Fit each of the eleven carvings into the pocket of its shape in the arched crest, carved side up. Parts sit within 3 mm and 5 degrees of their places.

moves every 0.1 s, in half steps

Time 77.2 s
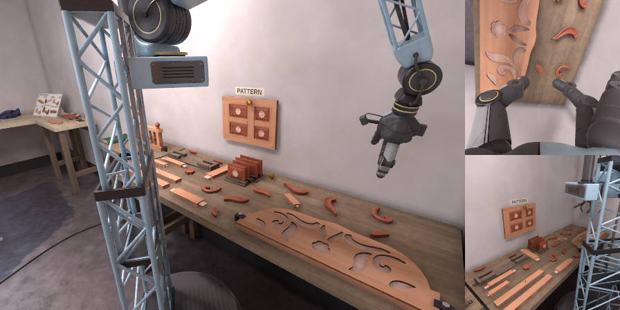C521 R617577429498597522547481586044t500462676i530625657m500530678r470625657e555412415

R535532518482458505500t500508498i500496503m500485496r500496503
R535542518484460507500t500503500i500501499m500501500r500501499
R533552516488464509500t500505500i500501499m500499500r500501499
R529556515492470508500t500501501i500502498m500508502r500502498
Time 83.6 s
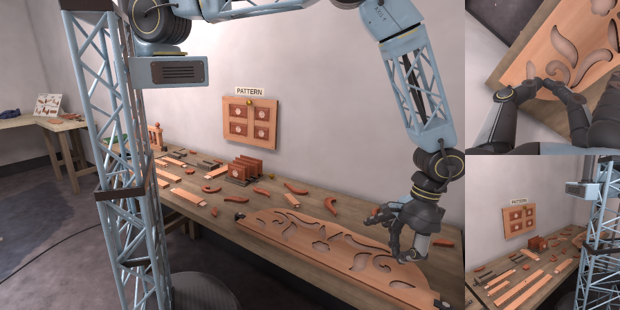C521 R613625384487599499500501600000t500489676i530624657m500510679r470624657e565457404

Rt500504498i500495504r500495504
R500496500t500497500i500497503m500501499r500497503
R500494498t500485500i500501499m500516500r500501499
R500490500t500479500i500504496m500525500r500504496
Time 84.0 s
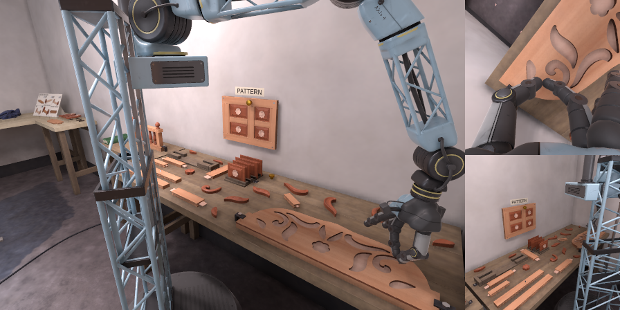C521 R613624384487599499500501600003t500486676i530621660m500512677r470621660e565457404

R500486502t500478500m500523501
R500482500t500483500
R500480500t500490500m500506500
R496478502
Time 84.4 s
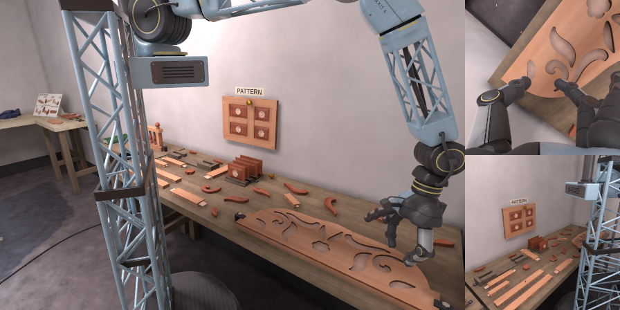C521 R613621384487599499500501600047t500464676i530624657m500535678r470624657e564453404

R492478502
R490480502
R490484504
R490490504
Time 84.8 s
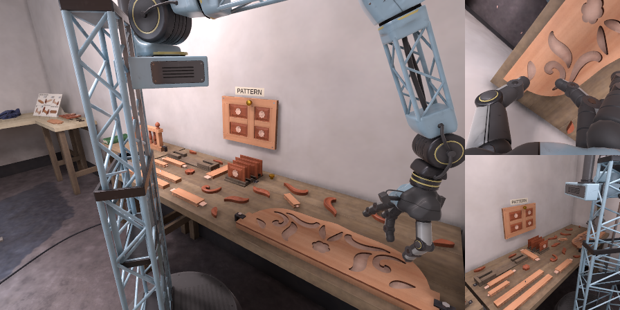C521 R611617385487599499500501600050t500462676i530624657m500536678r470624657e564448404

R492490504
R494492502
R494496502
hold
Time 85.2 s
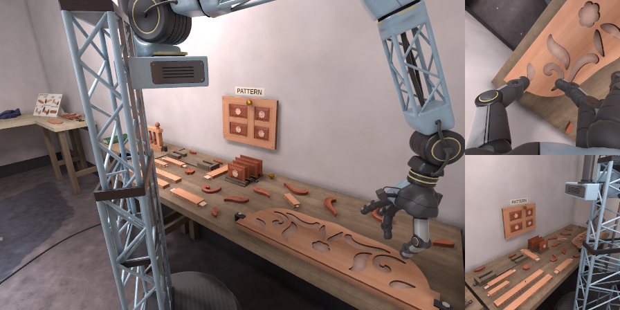C521 R609615386487599499500501600050t500462676i530624657m500536678r470624657e563446404

hold
hold
R502486502500500498500t500504500m500496500
R504476504498500492500t500505500m500495500
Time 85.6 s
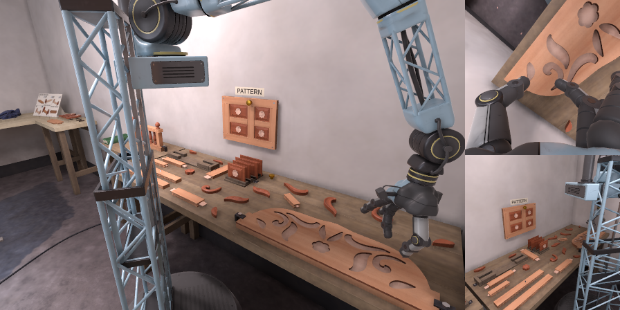C521 R610614386489599499500501600047t500464676i530624657m500534678r470624657e563445404

R512476507493500476500t500505500m500495500
R521484515490498462500t500505500m500495500
R529490523488498455500t500505500m500495500
R537494526488500451500t500505499i500499501m500493498r500499501
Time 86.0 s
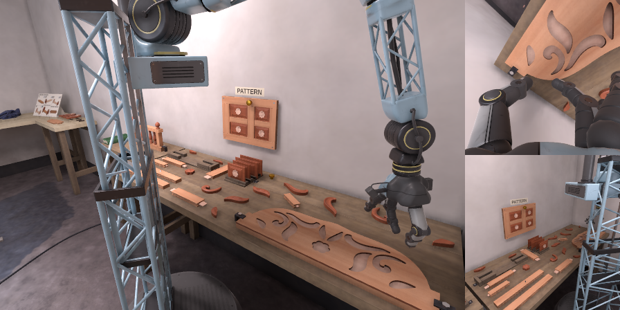C521 R615611389516598491500509600035t500470676i530624657m500528678r470624657e563436409

R541494530490500448500t500501500i500501500m500499500r500501500
R556494535492500450500t500502499m500497499
R580498546496500454500t500507498i500495504m500490497r500495504e518528533
R601502557500500460500t500501500i500499501m500499500r500499501e517540525
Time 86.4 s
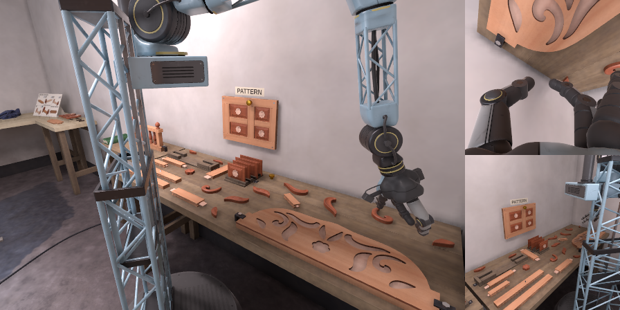C521 R631610398549587487505512599023t500474675i530622659m500521676r470622659e566438418

R609502561504498468500t500499501i500501499m500503502r500501499
R611504563507498478500
R611510563509498484500
R609524559512498495500
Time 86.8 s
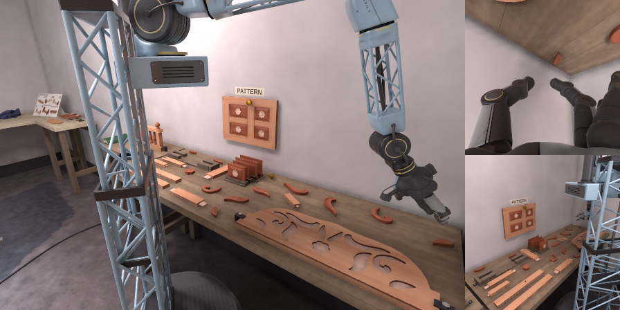C521 R652611410560579492505506600030t500472676i530625657m500525678r470625657e570448423

R599542553512496509500m500501500
R582556542511494516500
R555574527509496514500
R529580515506498510500
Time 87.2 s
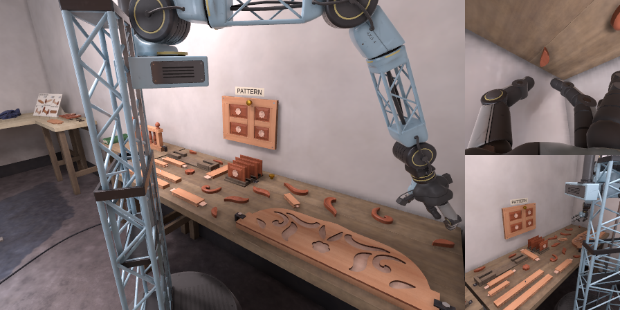C521 R670625420552585500502499600031t500472676i530625657m500526678r470625657e571466423

R510566508
R502542500
R498518500
hold
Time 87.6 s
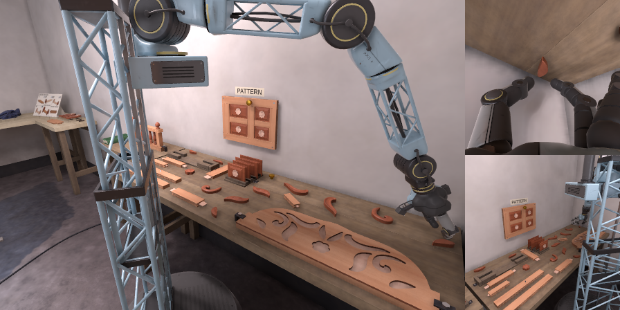C521 R671632420552586501502498600031t500472676i530625657m500526678r470625657e571477422

hold
R504514502
R510526504
R510542504500502500500
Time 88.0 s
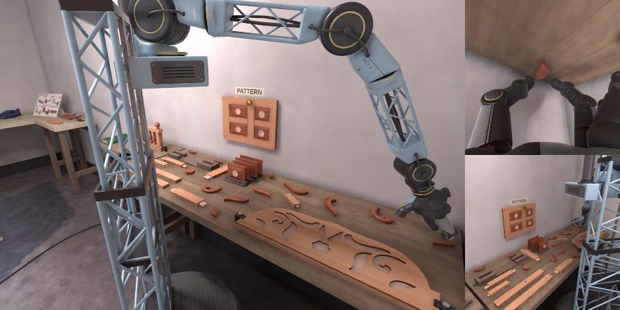C521 R672636421552586501502498600031t500472676i530625657m500526678r470625657e571481422

R510548504
R504544504
R502530502
R498514500
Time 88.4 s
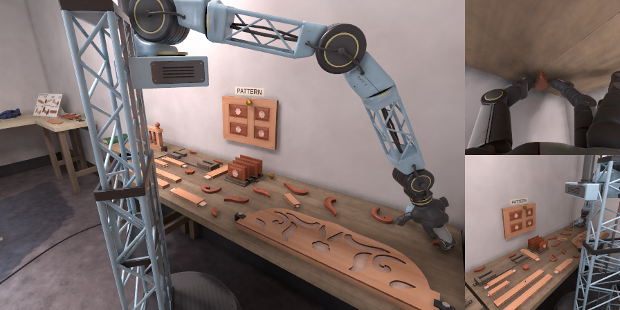C521 R673645421551586500503498600031t500472676i530625657m500526678r470625657e569491424

R498504500
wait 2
Rt500504500m500496500
Rt500505500m500494500
Rt500505500
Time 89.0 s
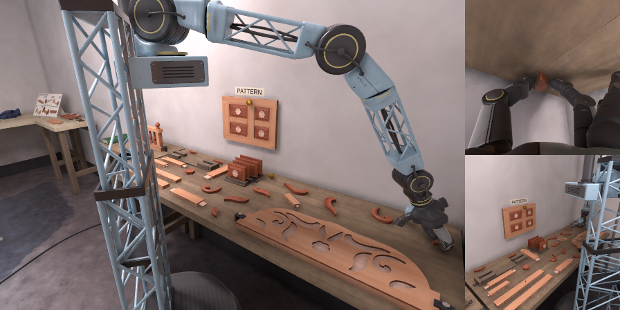C521 R673645421552586500503498600026t500474676i530625657m500523678r470625657e569492424

Rt500505500m500494500
Rt500505500m500494500
Rt500505500m500494500
Rt500501500m500497499
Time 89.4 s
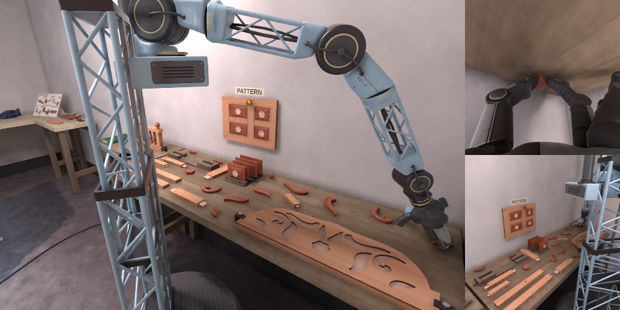C521 R673645421552586500503498600016t500479676i530625657m500518679r470625657e569492424

Rt500503498i500497503m500493497r500497503
Rt500505497i500493506m500490495r500493506
Rt500504498i500493506m500494497r500493506
R500488500t500503499i500493506m500497499r500493506
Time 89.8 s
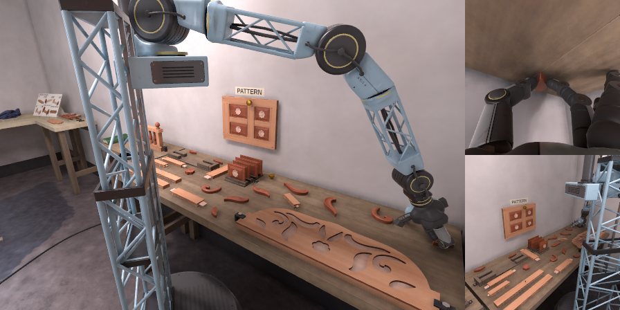C521 R673645421552586500503498600015t500478676i530619662m500517678r470619662e569492424

R500470500i500493505r500493505
R496448502500496504500i500496503m500496499r500496503
R484434505498490508500
R461434512497472520500i500497502m500495498r500497502
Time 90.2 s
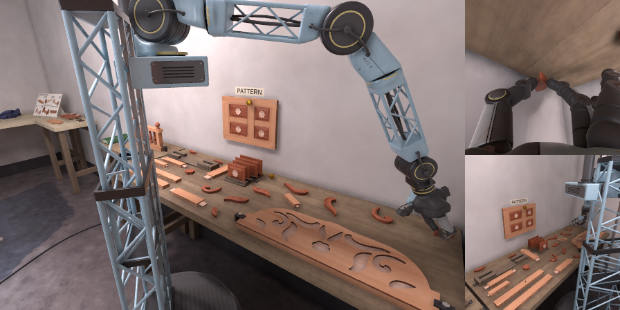C521 R670633422548588502497499600016t500478676i530614666m500518678r470614666e571480422

R429446523496450534500t500504499m500494498e487428435
R411458530490434545500t500505499i500495503m500493498r500495503
R408472536484426549500t500505498i500494504m500492497r500494504
R414482542476424549500t500506498i500493504m500491497r500493504
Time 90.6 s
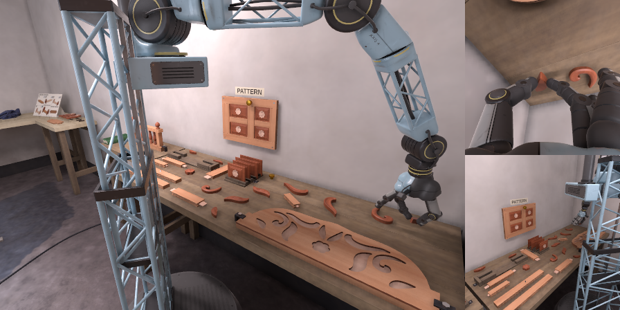C521 R651626429515598508450501587015t500479676i530608670m500517678r470608670e569467414

R420490544470424545500i500492504m500490496r500492504
R428494541464426540500t500506498i500494504r500494504
R434500541460428536500i500493503r500493503
R442502543455430528500i500494503r500494503
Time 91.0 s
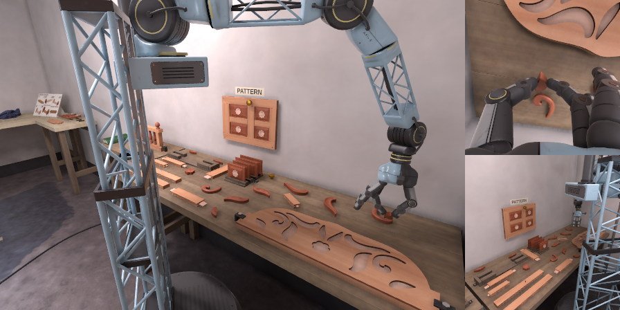C521 R637625436492599487415500553015t500479676i530601674m500517678r470601674e573464433

R450502538455434520500i500497501r500497501e510498628
R456500536457438514500i500497501r500497501e505504602
R463502530458442508500e500508588
R469504529458444502500e496510586
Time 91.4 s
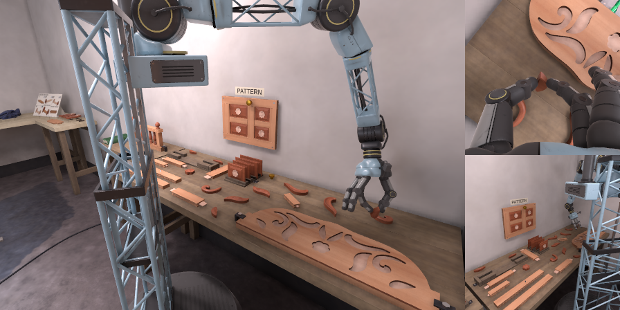C521 R627625442496589454400500508015t500479676i530595676m500517678r470595676e574464456

R471506531460444498500e493514598
R477504531462446494500
R481504527464448492500
R485504525463450488500
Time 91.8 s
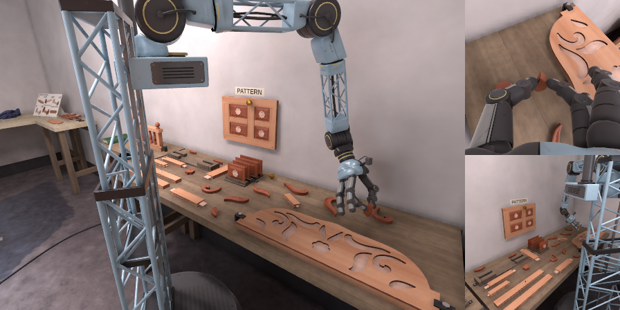C521 R623625448522573435405500468015t500479676i530594676m500517678r470594676e571466480

R487506523465448484500e458544634
R491508522467448482500e454558620
R495510520469446477500e447572611
R501512522469442471500e441598601
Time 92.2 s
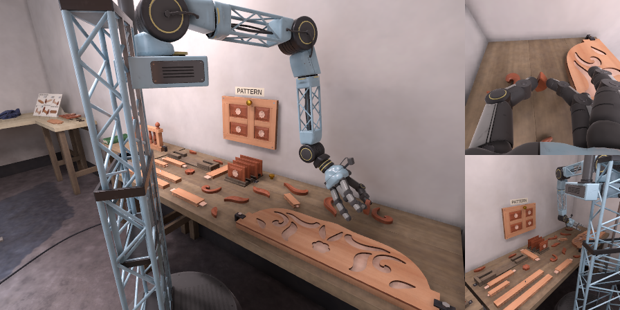C521 R622626452556552435424500435015t500479676i530594676m500517678r470594676e562477506

R503516522470440467500e434618587
R505522520479446469500e431626571
R509526516485456475500
R506532510491474484500
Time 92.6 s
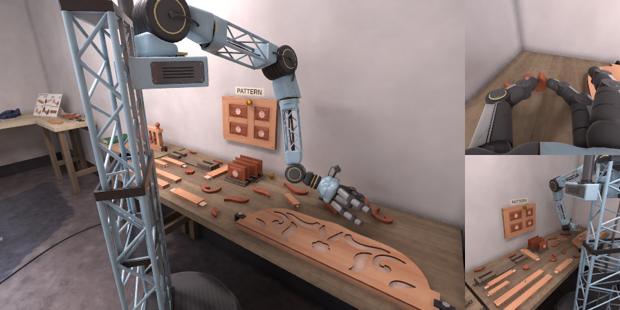C521 R624630457587526457456500410015t500479676i530594676m500517678r470594676e549501520

R500536504
R500524502m500492497
Rt500505498m500493498
Rt500503499i500505498m500496499r500505498
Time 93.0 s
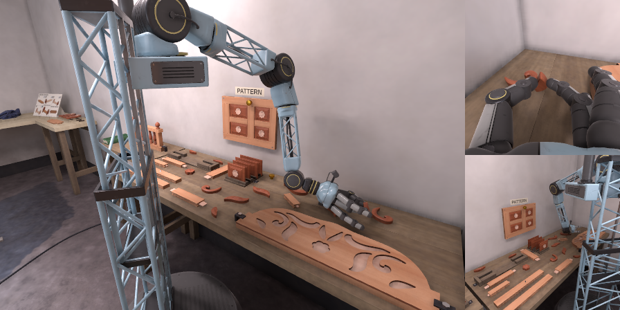C521 R625634457588525459458500409015t500479675i530595676m500517678r470595676e547508519

Ri500509496r500509496
R500502500i500511495r500511495
R500508500i500509495r500509495
R500514500
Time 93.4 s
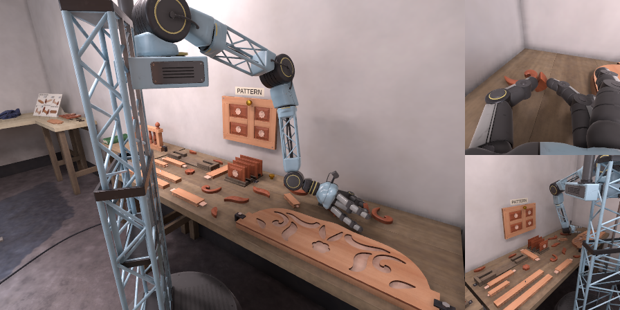C521 R625635457588525459458500409015t500479675i530606671m500518678r470606671e547509519

R500520498
R500520498i500502498r500502498
R494514500
R490508502
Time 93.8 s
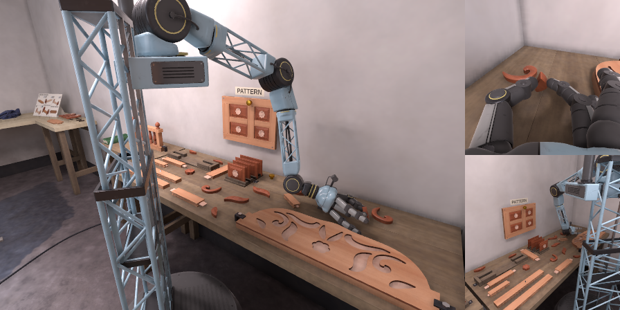C521 R624639457588525459458500409015t500479675i530608669m500518678r470608669e546512518

R492504504
hold
hold
hold
R498500500t500501499m500498499
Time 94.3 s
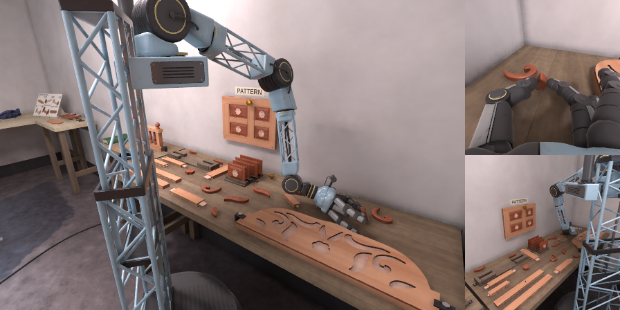C521 R623639458588525459458500409016t500479675i530609668m500518678r470609668e545513518

R496500502t500501500m500499500
R492500504t500499500m500501500
R492500504
R492498502t500499500m500501500
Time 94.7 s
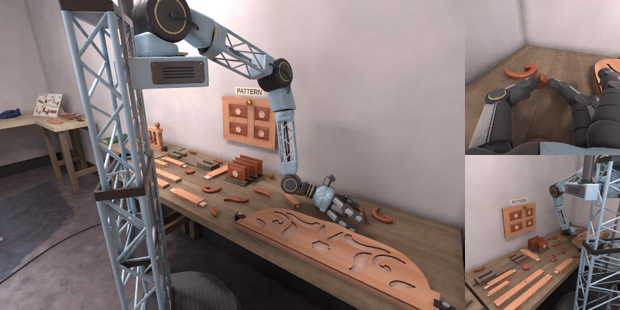C521 R622640458588525459458500409018t500478676i530609668m500519679r470609668e545513519

R492498502t500498500m500501500
R492500504t500495500i500504497m500506500r500504497
R494500504t500491500i500509494m500509500r500510494
R496500500t500489500i500510494m500511500
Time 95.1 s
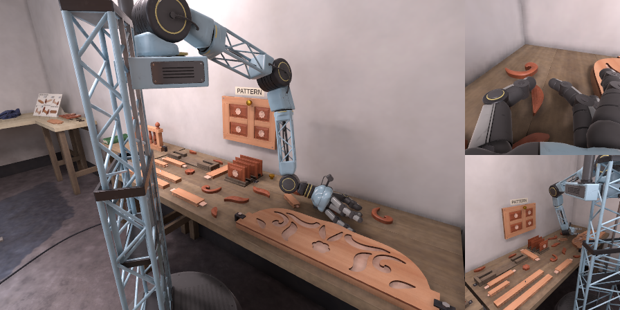C521 R621639459588525459458500409027t500474676i530612666m500524678r470610668e544512520

R498498498t500488500i500508495m500512500r500514490
R496490498505500512500t500492500i500507495r500516487e518460497
R496480498511500526500i500505496r500518485e530420503
R494472496516502535500r500518484e531394511
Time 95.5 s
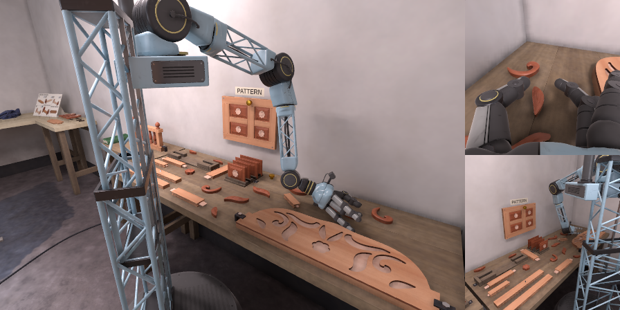C521 R621638460586533462459501409049t500463676i530623659m500535679r470615666e547505520

R490468496516502541500r500518483e534378502
R490464496516504547500i500501499e547360476
R490462494518504549500r500513488e554358449
R498466498518502543500r500498502
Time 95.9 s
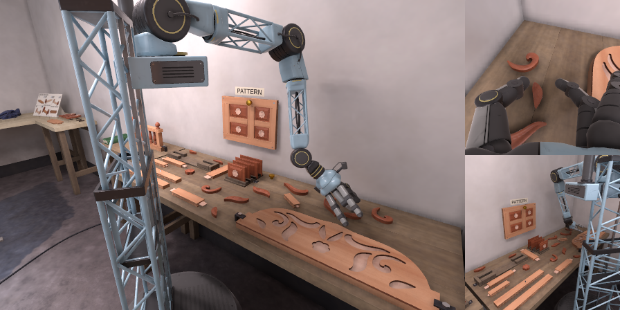C521 R619631460571562468458501409050t500462676i530624657m500536679r470631651e556478516

R498472498516500535500r500495505
R498482500511500526500r500494506
R500490500
hold
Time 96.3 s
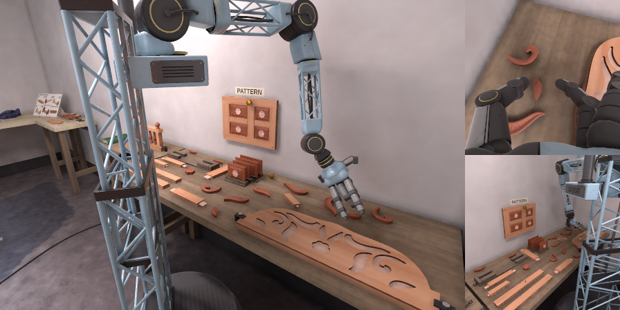C521 R618627460559576473458500409050t500462676i530625657m500536679r470626656e562464507

R500500500500500502500r500499501
hold
R500500498
R500490500t500503500m500496500
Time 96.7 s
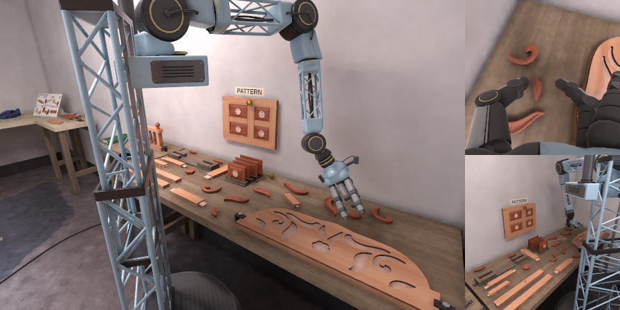C521 R618628460558577473458500409050t500462676i530625657m500536679r470625657e562464507

R500474500t500505500m500494500
R500464500502510502500
R502466500502526506500i500499500m500495499r500499501
R504476504502536508500t500508498i500496503m500488496r500495505
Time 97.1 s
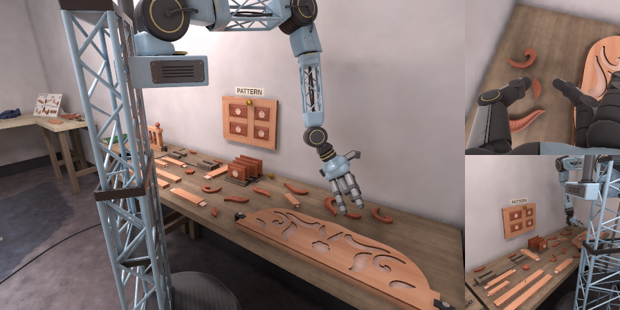C521 R618621459554578469450500413040t500467676i530624657m500530678r470625657e560457509

R504486508504534506500t500501500i500501499m500500499r500500499
R502494504504530504500m500503501r500501499
R502496500502526504500
R502496502502526506500
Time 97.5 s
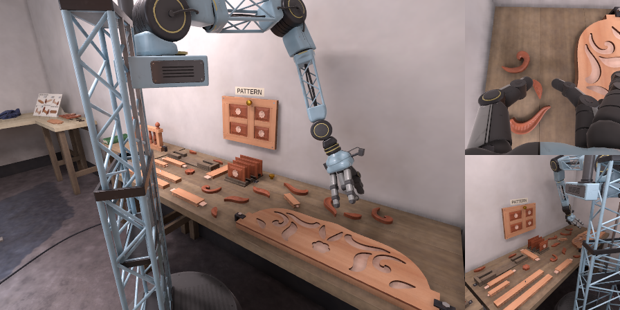C521 R619619460543581460432500427037t500469676i530625657m500529678r470624657e553459521

R502494506504526506500
R504496506504528504500e415588602
R506496504506534504500
R504494504506538506500
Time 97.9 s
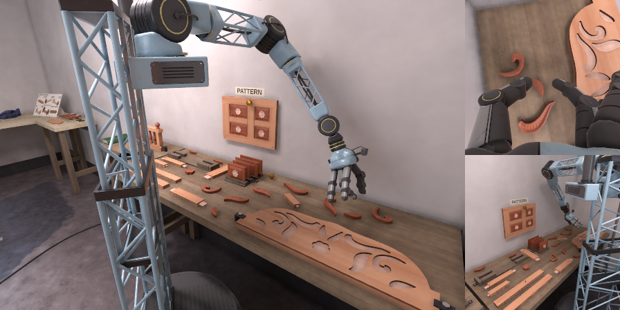C521 R619619460530584455417500444038t500468676i530625656m500530678r470625657e538475540

R504494502506540506500
R504498498506542504500
R506500500508552504500
R506500500512564505500
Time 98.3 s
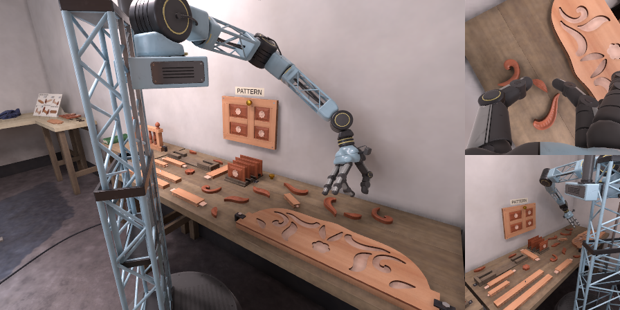C521 R620618461515587453405500470038t500468676i530625656m500530678r470625657e532489543

R508500498516574503500
R510500496520584501500
R508500494520588497500
R508500494520588495500
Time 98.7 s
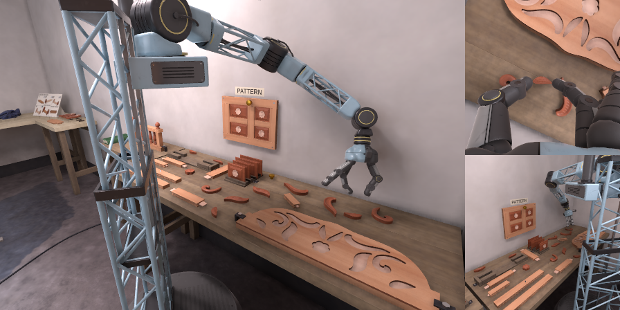C521 R621617461486593465407500536038t500468676i530625656m500530678r470625657e544492530

R506500496520588491500
R506502496518590489500
R504504496515590485500
R504508496511588483500
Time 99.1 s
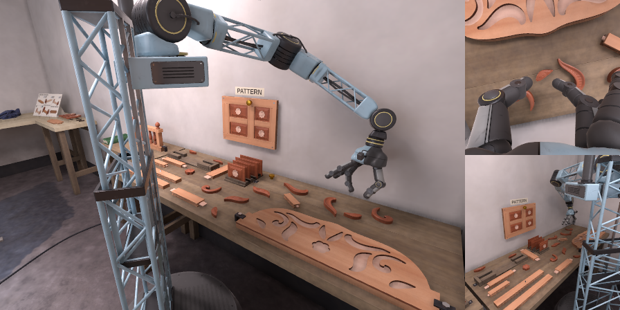C521 R622618461479597488449499586038t500468676i530625656m500530678r470625657e553488519

R504514496509588484500
R502520498505586482500
R502530498503576484500
R500540500501560486500
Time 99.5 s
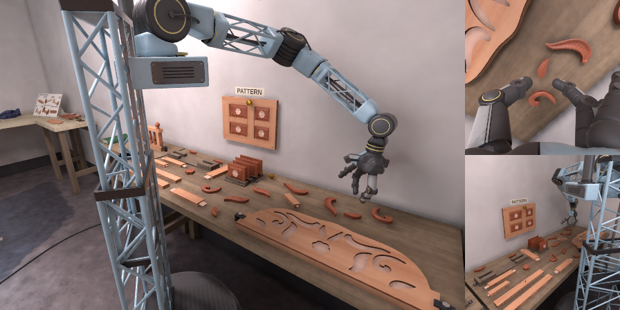C521 R623623461489599503510498600038t500468676i530625656m500530678r470625657e556486515

R500546498500538490500
R500546500500516496500
R500532500
R500514500
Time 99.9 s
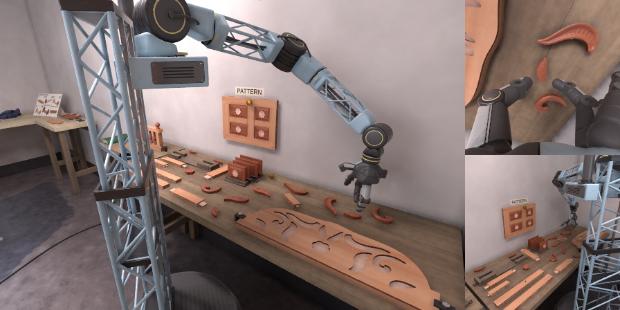C521 R623632461493600504527498596038t500468676i530625656m500530678r470625657e556491514

R500502500
hold
hold
R500512500
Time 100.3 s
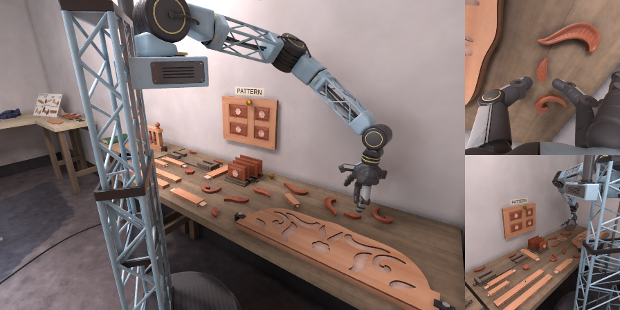C521 R623632461494600504527498596038t500468676i530625656m500530678r470625657e556491513

R498526500
R496542498
R496548498
R498542500
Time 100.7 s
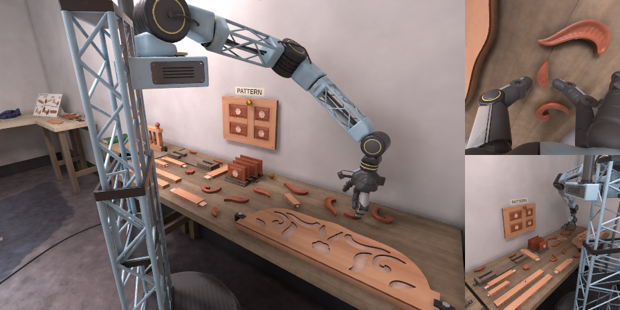C521 R622640461493600504527498596038t500468676i530625656m500530678r470625657e556497511

R500528500500500498500
R500514500
R500504500
hold
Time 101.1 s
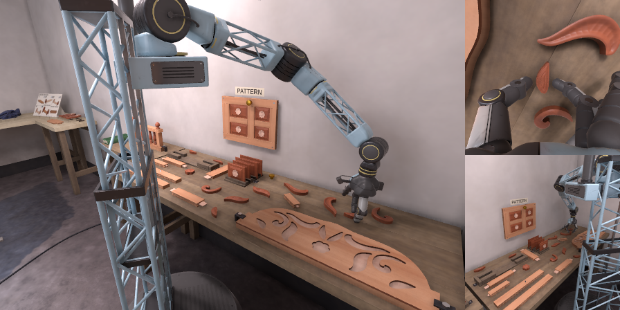C521 R623644461494600504527498596038t500468676i530625656m500530678r470625657e556500510

hold
Rt500503500m500496500
R500498500t500505500m500495500
Rm500495500
Rt500504500m500495500
Rt500504500m500495500
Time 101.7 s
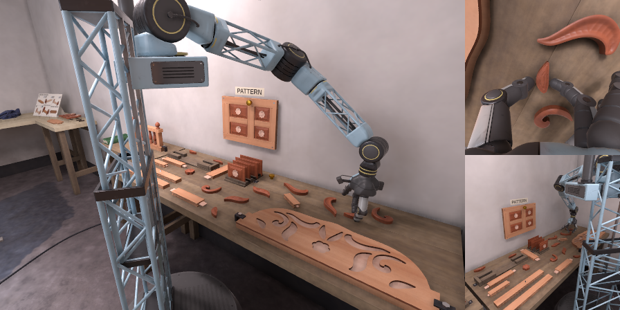C521 R623644461494600504527498596028t500473676i530625656m500524678r470625657e556500510

Rt500504500m500495500
Rt500504500m500495500
Rt500501500m500498499
Rt500503499i500496504m500494498r500496503
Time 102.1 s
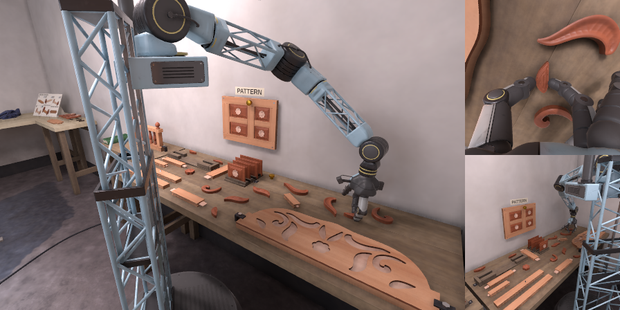C521 R623644461494600504527498596022t500475676i530625656m500521679r470625657e556500510

Ri500493506r500493506
R500490500t500504499i500493506m500493498r500493506
R500470500i500493506r500492506
R500446498500498498500i500492506r500492506
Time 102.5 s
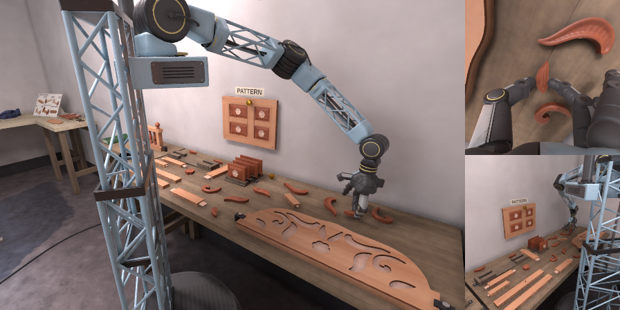C521 R623641461494600504527498596021t500475676i530618663m500520678r470617664e556497511

R498428494500494496500i500494504m500494498r500492505
R495430482498482492500i500497502r500493505
R495446470497468486500i500497502r500494504e493458524
R492462462495458482500i500495503e487480527
